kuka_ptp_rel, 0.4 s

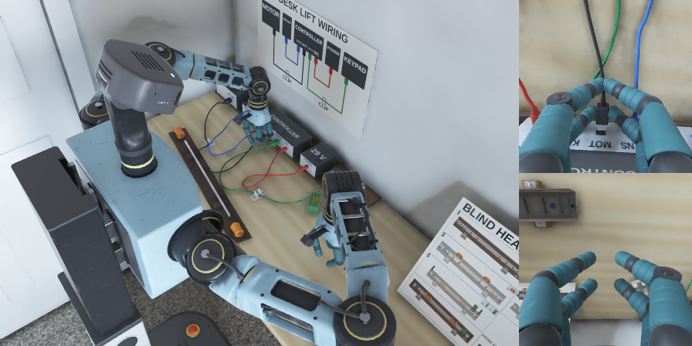R joints 114 74 -109 133 97 -88 -32, 355 -249 193, 0 0 -100, 0 100 0, 20, tips 19 -18 131, 19 18 131, -19 18 131, -19 -18 131. L joints 90 42 -113 70 -80 69 119, 551 294 42, -4 -2 -100, -6 100 -1, 0, tips 19 3 131, 19 -6 133, -19 -16 131, -19 9 131. Torso joints 659. Base. Camera -169 -679 1142, 42 55 -72, 80 -60 0

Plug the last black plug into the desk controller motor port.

R: PTP_REL {A1 -0.02, A2 -0.06, A3 -0.01, A4 -0.08, A5 0.00, A6 0.02, A7 -0.03}
R: GRIP(19.8)
L: PTP_REL {A1 -0.67, A2 -1.87, A3 0.55, A4 -3.54, A5 0.78, A6 0.50, A7 -1.66}
L: GRIP(0.3)
